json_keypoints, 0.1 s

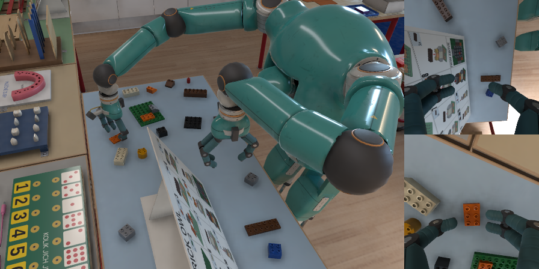R 596 -232 23, 0 1 -100, 41 -91 -1, 45, tips 0 -32 129, 12 30 131, -12 30 131. L 352 161 202, 0 0 -100, -99 13 0, 56, tips 0 37 134, 12 -36 136, -12 -36 136. Base. Camera 618 707 804, -26 -71 -65, -95 32 3
{"right": {"points": [596.3, -232.9, 143.0, 582.6, -202.4, 23.3, 609.1, -261.4, 22.7], "thumb": [0.0, -31.6, 129.3], "index": [11.5, 30.2, 130.8], "middle": [-11.5, 30.2, 130.8]}, "left": {"points": [352.3, 161.8, 321.9, 314.4, 166.2, 202.0, 389.9, 156.7, 201.9], "thumb": [0.0, 37.2, 134.5], "index": [11.5, -36.0, 135.8], "middle": [-11.5, -36.0, 135.8]}, "base": [0.0, 0.0, 0.000]}

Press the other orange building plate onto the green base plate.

{"right": {"points": [595.5, -233.3, 126.3, 583.0, -204.9, 6.5, 607.2, -259.6, 6.0], "thumb": [0.0, -30.5, 129.2], "index": [11.5, 25.1, 130.8], "middle": [-11.5, 25.2, 130.8]}, "left": {"points": [352.4, 161.8, 321.7, 314.4, 166.3, 201.8, 390.1, 156.7, 201.7], "thumb": [0.0, 37.2, 134.2], "index": [11.5, -35.8, 136.3], "middle": [-11.5, -35.8, 136.3]}}
